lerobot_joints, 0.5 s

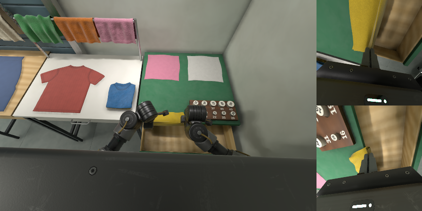R joints 8 14 -50 108 52 -99 90, 395 -147 842, 17 0 -99, -99 1 -17, 2. L joints 4 -1 -30 102 -30 -98 -32, 398 59 842, 17 0 -98, -98 1 -17, 2. Torso joints 886. Base. Camera 115 2 1563, 48 2 -88, 4 -100 0
{"right_j1.pos": 7.7, "right_j2.pos": 13.9, "right_j3.pos": -50.0, "right_j4.pos": 107.8, "right_j5.pos": 52.0, "right_j6.pos": -99.5, "right_j7.pos": 90.3, "right_grip.pos": 2, "left_j1.pos": 4.0, "left_j2.pos": -1.0, "left_j3.pos": -29.6, "left_j4.pos": 101.8, "left_j5.pos": -29.5, "left_j6.pos": -98.2, "left_j7.pos": -32.2, "left_grip.pos": 2, "t1.pos": 886.2, "forward.pos": 0.0, "left.pos": 0.0, "turn_left.pos": 0.0}

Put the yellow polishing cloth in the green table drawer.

{"right_j1.pos": 2.8, "right_j2.pos": 7.7, "right_j3.pos": -41.9, "right_j4.pos": 100.5, "right_j5.pos": 51.5, "right_j6.pos": -93.3, "right_j7.pos": 81.7, "right_grip.pos": 0, "left_j1.pos": 4.5, "left_j2.pos": 0.3, "left_j3.pos": -31.0, "left_j4.pos": 94.9, "left_j5.pos": -29.0, "left_j6.pos": -92.5, "left_j7.pos": -30.7, "left_grip.pos": 0, "t1.pos": 886.2, "forward.pos": 0.0, "left.pos": 0.0, "turn_left.pos": 0.0}
